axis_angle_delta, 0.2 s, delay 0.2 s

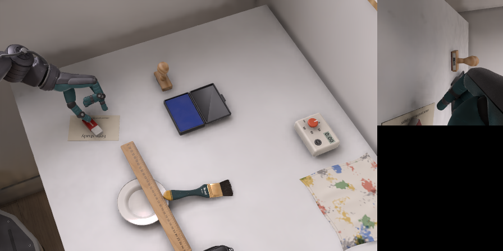R 578 102 32, 20 -66 -73, 95 30 -2, 17, tips 15 22 122, 15 73 122, 6 35 85, -9 31 78, -18 32 69. Camera 461 -632 1103, 25 48 -84, 91 -41 4

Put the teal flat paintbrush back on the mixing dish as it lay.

position: 4.3 -3.4 5.0; rotation: 0.42 0.20 0.89 10.1; gripper: 1.4; thumb: 0.0 0.5 -0.1; index: 0.0 -0.2 0.0; middle: 0.0 0.0 0.0; ring: 0.0 0.0 0.0; little: 0.0 0.0 0.1
